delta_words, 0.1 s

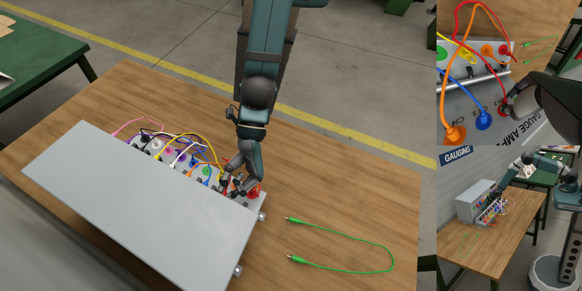R 11 462 175, -69 40 -60, 69 60 -40, 0, tips 17 37 123, 18 58 125, 6 44 65. Camera 1447, -1 83 55, 100 1 0

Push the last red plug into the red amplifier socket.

R left 6 up 4 near 8 tipaway 0t502521491i502478490m500501498
